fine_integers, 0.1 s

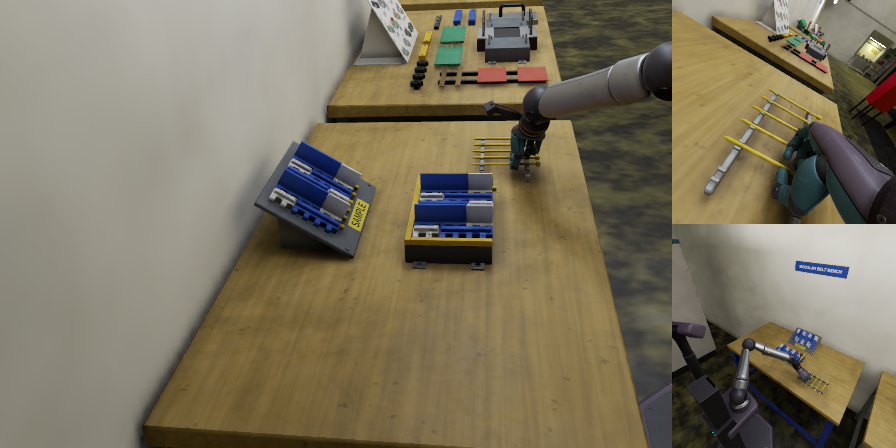R 551 -244 16, 18 -5 -98, -1 -100 5, 6, tips 18 32 107, 18 62 108, 7 43 75, -10 40 66, -22 39 60. Base. Camera 595 1514 766, 20 -87 -45, -98 -18 -8
55059,-24353,1598,30750,-79,2832,576,1773,3188,10659,1790,6216,10796,665,4311,7462,-984,4044,6567,-2168,3932,5950,0,0,0

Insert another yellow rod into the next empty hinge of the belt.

55026,-24338,1436,30749,-81,2840,594,1776,3171,10666,1782,6222,10800,663,4316,7477,-988,4054,6535,-2132,3944,5924,-1,-3,0
